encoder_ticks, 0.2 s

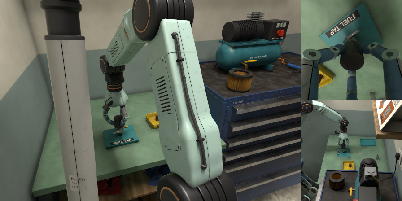R joints -37 16 102 -8 53 -11, 367 275 90, -1 0 -100, 61 79 -1, 33, tips 0 -24 146, 22 12 146, -21 13 146. Torso joints 155. Base. Camera -293 58 557, 87 10 -48, 11 -99 -1
1631,2232,3213,1953,2652,1922,33,0,-24,146,22,12,146,-21,13,146,155,0,0,2048

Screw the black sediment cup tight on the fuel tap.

1630,2231,3213,1951,2648,2221,18,0,3,131,-11,-5,124,10,-7,124,155,0,0,2048
